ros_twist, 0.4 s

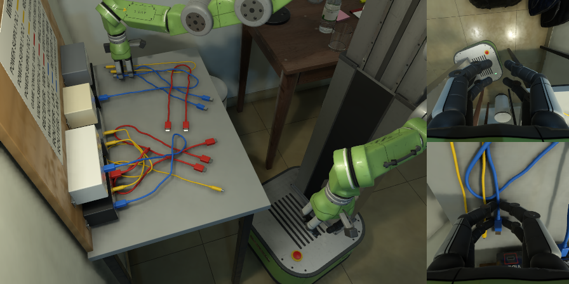R 445 -647 16, 0 0 -100, 38 92 0, 2, tips 18 -8 148, 18 10 148, -18 15 146, -18 -15 146. L 278 197 51, 0 0 -100, 94 -35 0, 20, tips 18 18 147, 18 -18 147, -18 -18 147, -18 18 147. Base. Camera 708 364 841, -34 -53 -78, -84 54 0

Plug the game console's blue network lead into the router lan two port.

right_twist: {linear: {x: 0.000, y: 0.000, z: 0.000}, angular: {x: 0.00, y: 0.00, z: 0.00}}
right_gripper: {position: 0.000}
right_thumb: {thumb_x: 0.000, thumb_y: 0.104, thumb_z: -0.092}
right_index: {index_x: 0.000, index_y: -0.123, index_z: -0.138}
right_middle: {middle_x: 0.000, middle_y: -0.139, middle_z: -0.124}
right_ring: {ring_x: 0.000, ring_y: 0.137, ring_z: -0.122}
left_twist: {linear: {x: 0.000, y: 0.000, z: 0.000}, angular: {x: 0.00, y: 0.00, z: 0.00}}
left_gripper: {position: 0.020}
left_thumb: {thumb_x: 0.000, thumb_y: 0.000, thumb_z: 0.000}
left_index: {index_x: 0.000, index_y: 0.000, index_z: 0.000}
left_middle: {middle_x: 0.000, middle_y: 0.000, middle_z: 0.000}
left_ring: {ring_x: 0.000, ring_y: 0.000, ring_z: 0.000}
cmd_vel: {linear: {x: 0.000, y: 0.000}, angular: {z: 0.000}}
